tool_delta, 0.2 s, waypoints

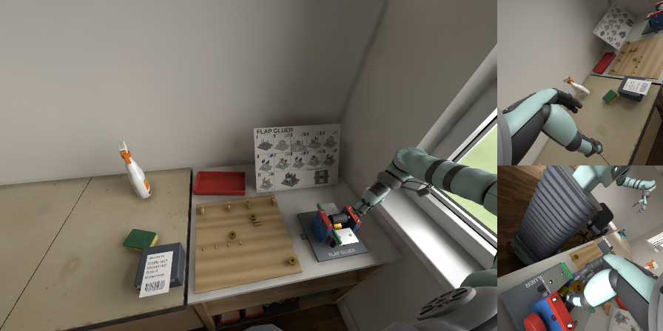R 400 515 365, -1 100 0, -90 -1 -43, 19, tips 13 24 104, 17 55 105, 3 56 105. L -468 279 61, 0 100 0, -14 0 -99, 64, tips 13 -1 104, 17 -78 106, 3 -77 105. Base. Head -22 36. Camera 1398, 3 66 75, 100 -4 0

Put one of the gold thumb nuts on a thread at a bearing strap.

R503489521501501500485t501510497i500493498m500496499 L500500500t500500500m500500500 B500500500 E501500
